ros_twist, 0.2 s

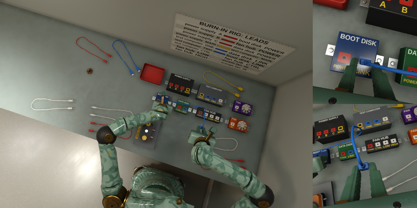R 552 -53 276, 57 0 -82, -1 -100 0, 16. L 667 160 51, 45 1 -89, -1 -100 -1, 26. Base. Camera 424 142 1272, 18 5 -98, 30 -95 1

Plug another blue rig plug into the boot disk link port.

right_twist: {linear: {x: 0.097, y: -0.048, z: -0.030}, angular: {x: 0.00, y: 0.00, z: 0.00}}
right_gripper: {position: 0.000}
left_twist: {linear: {x: -0.046, y: 0.001, z: 0.120}, angular: {x: 0.00, y: 0.00, z: 0.00}}
left_gripper: {position: 0.026}
cmd_vel: {linear: {x: 0.000, y: 0.000}, angular: {z: 0.00}}
